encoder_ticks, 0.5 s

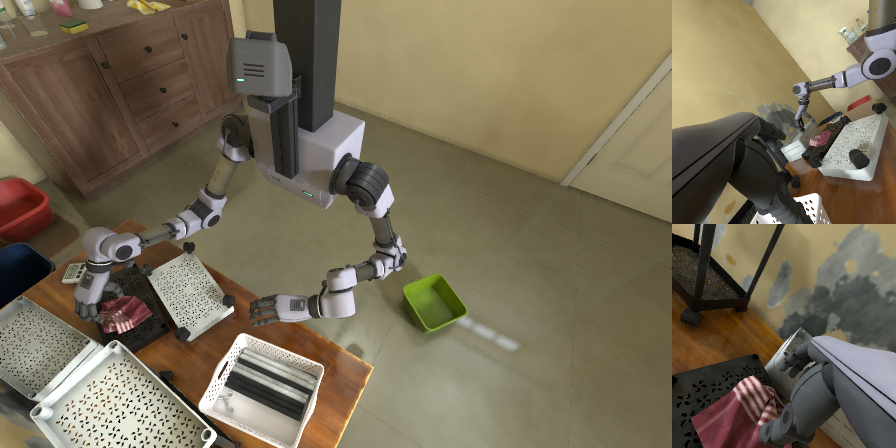R joints 25 14 92 21 -78 -10, 608 -338 472, 4 1 -100, 98 20 4, 73, tips 15 3 125, 24 90 126, 5 91 125, -15 91 122, -37 91 108. L joints -15 21 141 68 -60 -37, 382 124 545, 33 -52 -79, -42 67 -61, 96, tips 15 12 123, 26 -105 124, 5 -106 125, -16 -106 122, -40 -102 103. Torso joints 25. Base. Camera 654 429 1426, -59 -27 -76, -50 86 8
2332,2209,3092,2291,1161,1933,73,15,3,125,24,90,126,5,91,125,-15,91,122,-37,91,108,1878,2290,3649,2827,1366,1622,96,15,12,123,26,-105,124,5,-106,125,-16,-106,122,-40,-102,103,25,0,0,2048

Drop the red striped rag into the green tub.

2321,2207,2998,2300,1259,1896,71,15,4,125,24,90,125,5,90,125,-15,89,122,-37,89,109,1879,2290,3649,2827,1366,1622,96,15,12,123,26,-105,124,5,-106,125,-16,-106,122,-40,-102,103,25,0,0,2048
